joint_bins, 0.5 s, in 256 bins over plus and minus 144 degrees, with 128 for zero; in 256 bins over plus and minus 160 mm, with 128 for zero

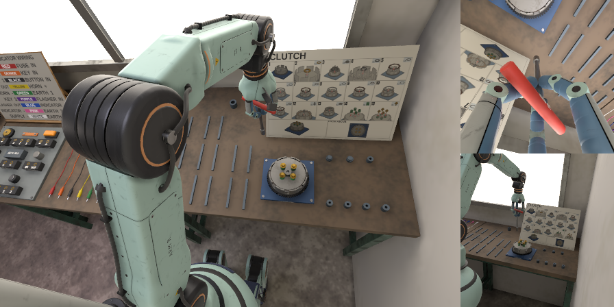R joints 15 16 92 3 63 -105, 467 -127 223, -1 0 -100, 2 100 0, 4, tips 0 -8 146, 9 5 147, -10 6 146. Torso joints 236. Base. Camera 21 -212 810, 45 23 -87, 15 -97 -18

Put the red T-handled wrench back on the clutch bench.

120 139 112 126 132 123 0 128 128 128 128 128 128 128 128 128 128 128 128 128
